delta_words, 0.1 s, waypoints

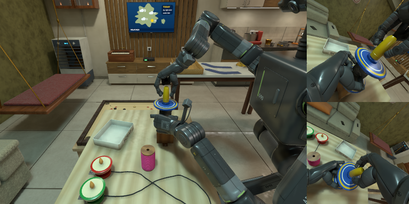R 54 288 615, 1 100 -1, -96 1 29, 30, tips 15 24 124, 24 70 125, 6 69 125, -10 41 58, -22 40 52. L 52 400 608, 16 37 91, 98 0 -18, 28, tips 16 -17 108, 16 -75 107, 6 -45 62, -10 -43 56, -22 -42 51. Base. Camera 537, 0 47 88, 100 0 0

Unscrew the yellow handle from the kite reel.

R left 1 up 1 tipaway 1 cw 43 open 2t500499500i500500500m500501500r500499504l501499504 L right 0 tipaway 0 close 15t502488497i502512496m500500500r500500500l500500500 B500500500
